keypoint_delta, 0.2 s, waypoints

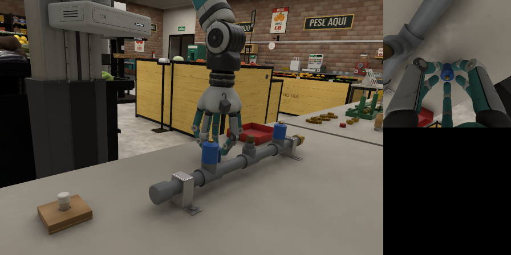R 73 204 593, 0 100 0, -57 0 82, 40, tips 0 -28 147, 27 -9 147, 16 22 147, -16 23 147, -26 -8 147. Camera 243, 1 26 97, 100 -6 0

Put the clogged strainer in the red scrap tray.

R503462497502500497496499504t500499500i501500500m501501500r499501500l499499500
